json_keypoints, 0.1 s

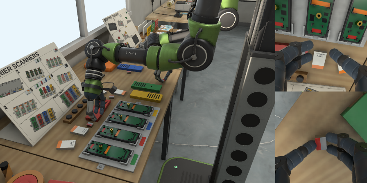R 294 -232 27, 1 0 -100, 65 76 0, 15, tips 0 -16 145, 12 16 146, -12 15 146. L 435 280 107, 0 0 -100, -9 100 0, 27, tips 0 22 145, 12 -21 146, -12 -22 146. Base. Camera 61 880 623, 28 -81 -52, -95 -33 0
{"right": {"points": [292.9, -231.5, 146.8, 282.3, -244.7, 26.7, 304.8, -218.4, 26.8], "thumb": [0.0, -16.1, 144.6], "index": [11.5, 15.6, 146.4], "middle": [-11.5, 15.5, 146.1]}, "left": {"points": [435.5, 279.7, 227.5, 433.1, 303.1, 107.5, 437.5, 256.7, 107.5], "thumb": [0.0, 22.4, 145.4], "index": [11.5, -21.1, 146.5], "middle": [-11.5, -21.5, 146.1]}, "base": [0.0, 0.0, 0.000]}

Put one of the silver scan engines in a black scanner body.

{"right": {"points": [301.8, -208.4, 174.3, 297.2, -217.0, 54.3, 307.4, -199.7, 54.4], "thumb": [0.0, -12.1, 143.4], "index": [11.5, 11.6, 145.3], "middle": [-11.5, 11.9, 144.7]}, "left": {"points": [435.4, 279.8, 227.5, 433.0, 303.2, 107.5, 437.4, 256.7, 107.5], "thumb": [0.0, 22.9, 145.4], "index": [11.5, -20.2, 146.1], "middle": [-11.5, -21.7, 146.2]}, "base": [-0.1, 0.0, 0.000]}
